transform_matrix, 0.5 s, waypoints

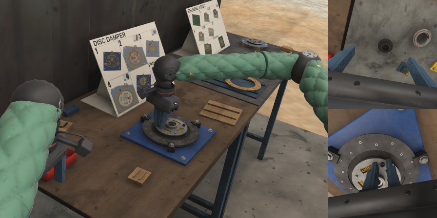R 687 -506 52, 0 -1 -100, 90 -44 0, 17. L 754 71 176, 0 0 -100, 0 100 0, 110. Camera 406 534 707, 22 -85 -48, -94 -32 12
right matrix: 0.441 0.898 0.001 0.687 0.898 -0.441 -0.005 -0.506 -0.004 0.004 -1.000 0.052; gripper: 0.017
left matrix: -1.000 -0.001 -0.002 0.754 -0.001 1.000 0.002 0.071 0.002 0.002 -1.000 0.176; gripper: 0.110

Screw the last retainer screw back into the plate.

right matrix: -0.604 0.797 0.001 0.686 0.797 0.604 -0.003 -0.506 -0.003 -0.001 -1.000 0.052
left matrix: -1.000 0.000 -0.002 0.754 0.000 1.000 0.003 0.071 0.002 0.003 -1.000 0.176
